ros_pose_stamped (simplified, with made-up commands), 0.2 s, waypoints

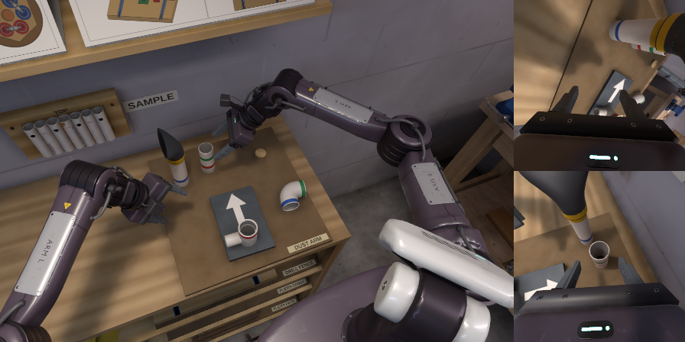R 661 17 125, 18 62 -76, 96 -28 0, 70. L 520 190 121, 8 -52 -85, 36 -78 51, 78. Base. Camera 51 187 921, 51 -25 -83, -39 -92 3
right_pose: {position: {x: 0.6610, y: 0.0172, z: 0.1246}, orientation: {x: -0.751, y: -0.564, z: -0.275, w: 0.204}}
right_gripper: {position: 0.0700}
left_pose: {position: {x: 0.5199, y: 0.1900, z: 0.1214}, orientation: {x: 0.944, y: 0.187, z: -0.013, w: 0.271}}
left_gripper: {position: 0.0777}
base: {forward: 0.0000, left: 0.0000, turn_left: 0.000}

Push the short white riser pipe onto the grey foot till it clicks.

right_pose: {position: {x: 0.6612, y: 0.0171, z: 0.1245}, orientation: {x: -0.751, y: -0.564, z: -0.275, w: 0.205}}
left_pose: {position: {x: 0.5138, y: 0.1835, z: 0.1166}, orientation: {x: 0.930, y: 0.261, z: -0.038, w: 0.257}}
